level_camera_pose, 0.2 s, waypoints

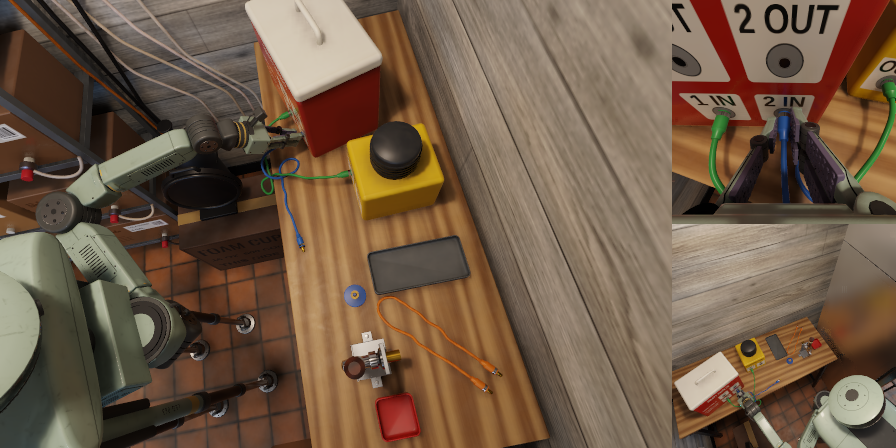R -198 817 555, 70 62 35, 45 0 -89, 16. Base. Camera 1767, -9 94 33, 100 9 0
R450704389570562535545500411016 B500500500

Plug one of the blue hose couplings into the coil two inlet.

R450704389570562535545500411030 B500500499
